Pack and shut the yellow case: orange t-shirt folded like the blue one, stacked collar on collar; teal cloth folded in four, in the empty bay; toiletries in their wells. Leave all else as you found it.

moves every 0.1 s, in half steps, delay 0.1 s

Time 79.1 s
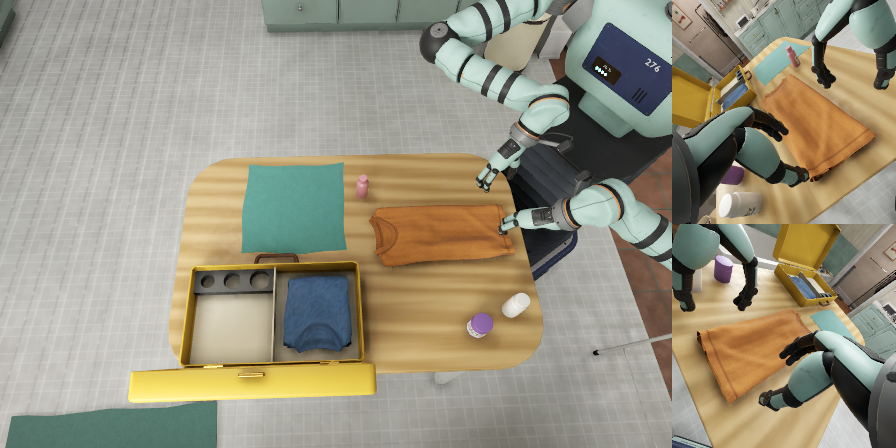C563 R595717389514598489409508459053t513507605i518572605m503572605e561675459 L602717359508598517600492501052t513493604i518429605m503428605e687682315

R445518485497510508500 L432514497499510509500
R447522486497510508500 L435520497499510509500
R450524488497512508500 L439524497497510508500
R453528490499512509500 L445526496497510508500
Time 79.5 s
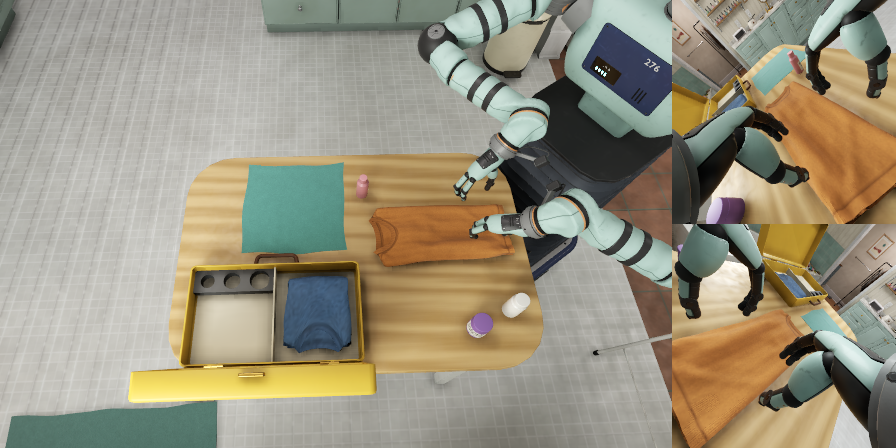C563 R582722385508599488406504466053t513507605i518572605m503572605e561678461 L587721357505599515600496494053t513493604i518429605m503428605e676687320

R458530491499510509500 L449530497499510509500
R463532494497508508500 L453532497498510511500
R466534496497508508500 L457534495499508509500
R473536496 L465540498498504506500
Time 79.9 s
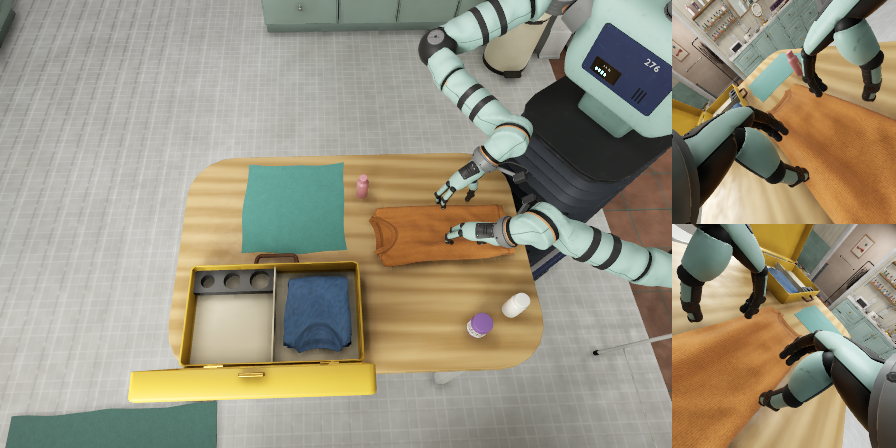C563 R573730383502599486404498473053t513507605i518572605m503572605e562682462 L575729356500599514599502486053t513493604i518429605m503428605e669691325

R478538497499502504500 L474542499498500506500
R484532499 L482536498
R492524502 L488528499
R496516502 L496518502
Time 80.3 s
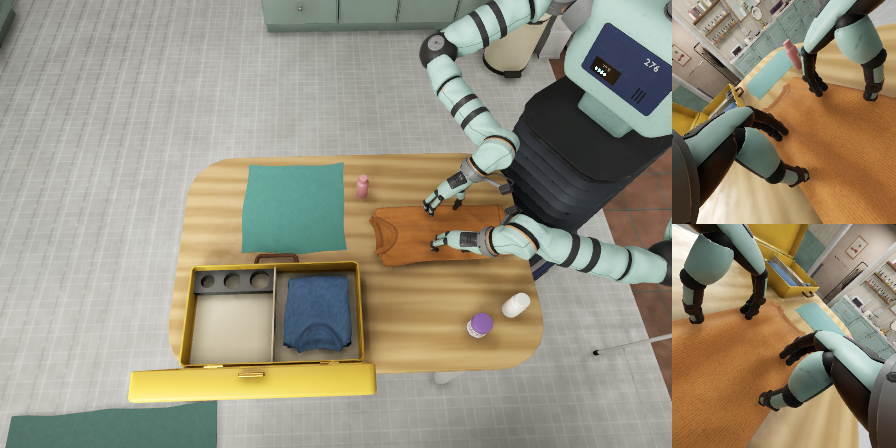C563 R567738382499599486403495475053t513507605i518572605m503572605e563686463 L569738355498599514599504485053t513493604i518429605m503428605e665695330

R502512501 L502512501499500502500
R502508501 L502508501
R502506501 L502506501
R502504501 L502506501
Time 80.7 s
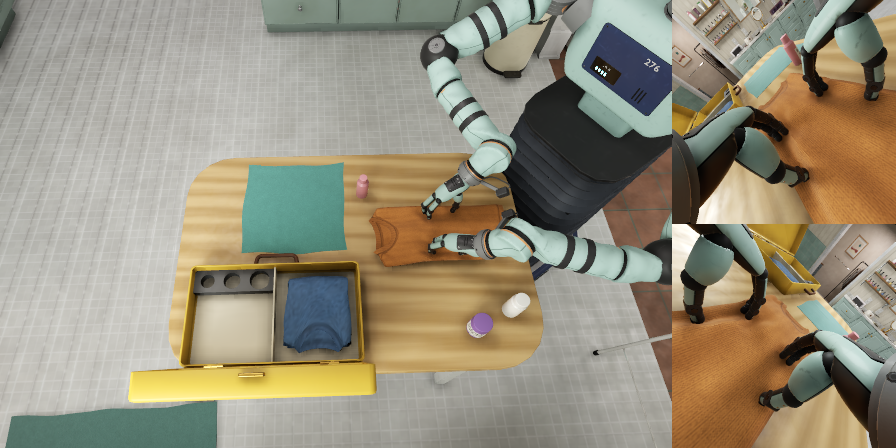C563 R567741382499599486403495475053t513507605i518572605m503572605e564688463 L569741355497599514599505485053t513493604i518429605m503428605e665697331

R502504501 L502504501
R502506501 L502504501
R502506501m501501500 L502506501
Lm500499500
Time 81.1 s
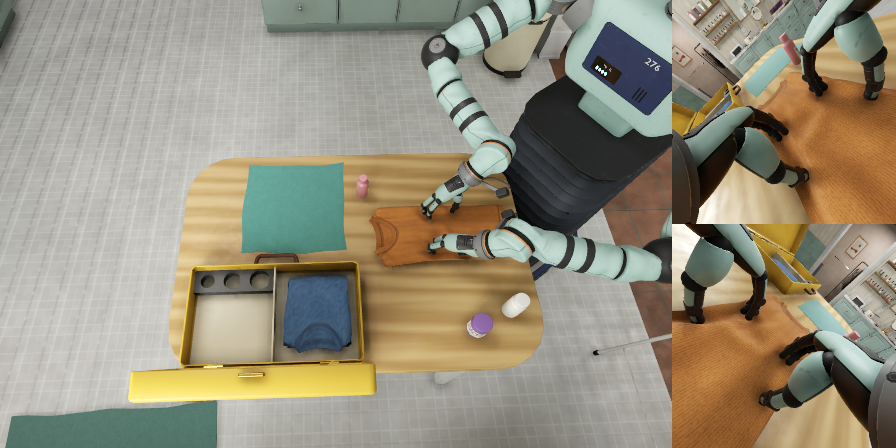C563 R567742382499599486403495475053t512507604i518572605m503572605e564688463 L569742356497599513599505485053t513494604i518428605m503428605e664697332

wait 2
R502506501499500502500
L503504499501500503500m501500500
R502504501499500504500m499500501 L503504499499500504500
R502504501501500506500t501504500i500497500m499499500 L502504501499500504500t500496500i500503500m500501500
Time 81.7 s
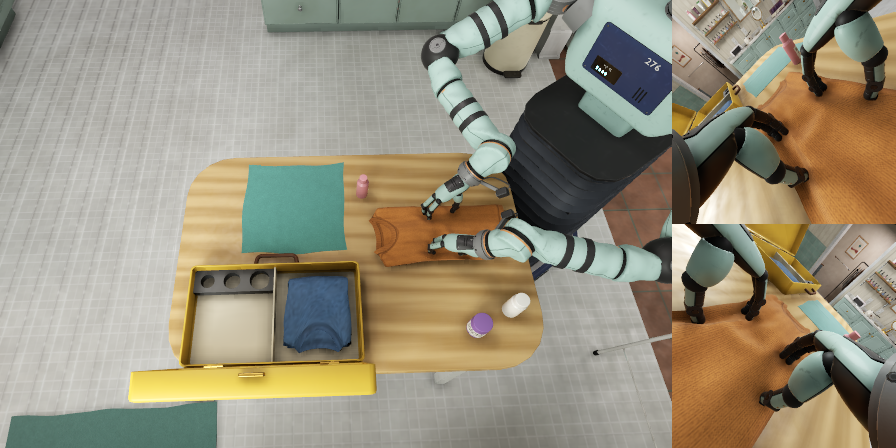C563 R567742382499599486403495474053t512507604i518572605m504572605e564688464 L569742356497599514599505485053t513493604i518428605m503428605e664697332

R502504501499500504500t501514499i499491500m500495500 L502504501t500487500i500508500m500504500
R502506501499500504500t502527495i499483498m500491498 L502504501501500503500t501475496i499516498m500508499
Rt503540488i499475494m500485497 L500504500t503462489i499524495m500514497
R499504502i500478494m500486497 L500504500501500503500t503465488i499522494m500515497
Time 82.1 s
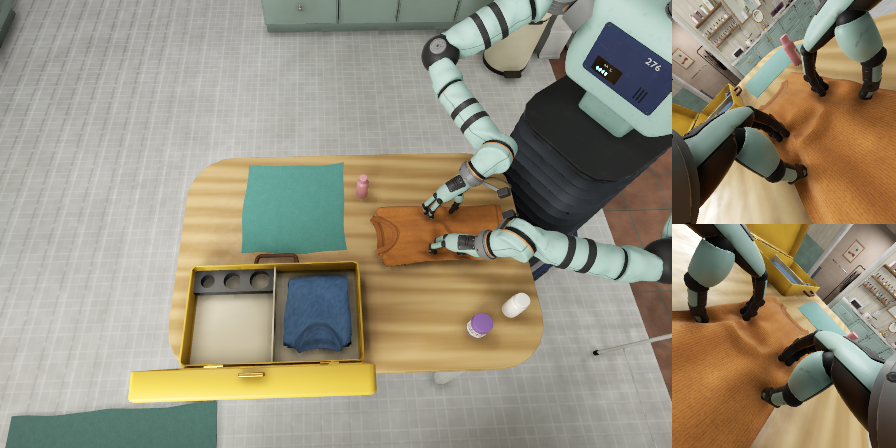C563 R568742382496599486404493474037t514517604i517564605m504568605e564689463 L569742356495599513599507485039t513485604i518436605m504431605e665698331

Rt501514495i500488497m500489499 Lt501483494i500513496m500512498
R503498502499500502500t501505499i500493499m500495500 L503498502501500503500t500494498i500507498m500506500
Rt499495502i500500501m500501501 Lt499505502i501500500m500499501
Rt498485505i500507502m500504502 L502498501499500502500t498515504i501493502m500495502
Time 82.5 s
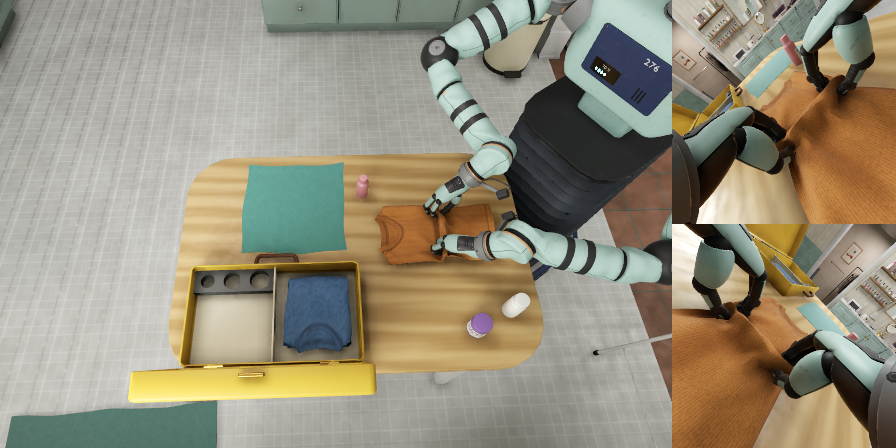C563 R567742382495599485404491474006t515536599i517552603m504556603e565689463 L569742356494599514598508485005t515464599i517448603m504445603e666699332

R503500502502500501500t498481505i500509502m500505502 L502498501499500502500t498519505i501491502m500494502
Ri500507501m500503502 Lt499516504i500493502m500496502
R502502501499500502500t499487502 Lt499513503i500495502
Rt499490502i500498500m500498501 L502502501502500501500t499509502i500501501m499502501
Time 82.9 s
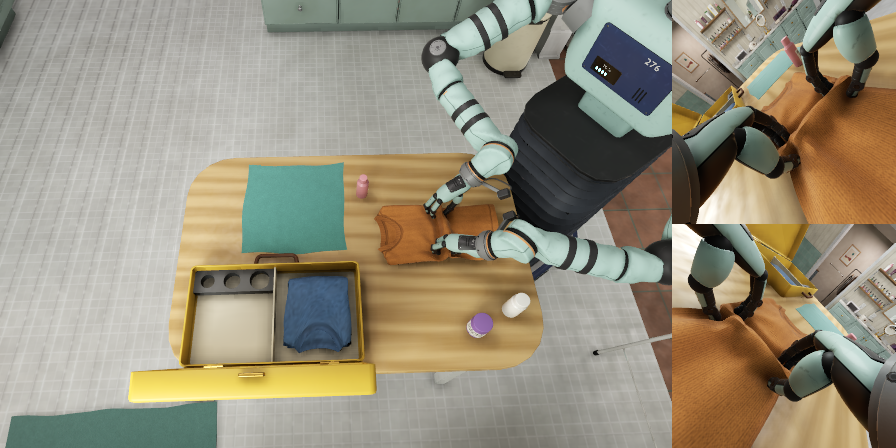C563 R567742382494599486404490474023t514525603i517560605m504560605e565689463 L569742356493599513598509485024t513476603i518440605m504440605e666699331

L503504499501500503500t500498500i500502499m500501500
R503504502502500501500t499498501i500496500m500496500 Lt501485496i500510497m500504498
Rt500513497i500492498m500495498 Lt502474491i499516495m500508497
Rt502527490i500483494m500490496 Lt504466484i499521492m500511496
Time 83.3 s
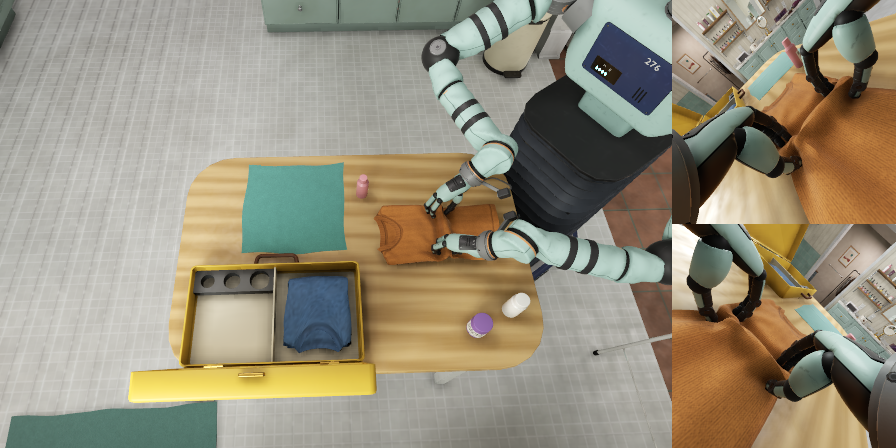C563 R567742382493599485404489474023t514523604i517558605m504558606e565689463 L569742355492599513598510485021t514476604i518443605m504441605e667699331

R502504501499500502500t504536481i499477490m500487494 Lt503473486i499517493m500510497
Rt504528485m500489496 L501498503499500502500t503476486i500518492m500509497
Ri500481492m500490497 Lt503475485i500519492m500509497
Rt505526485 L502498501501500503500t503475485i499520492m501510497
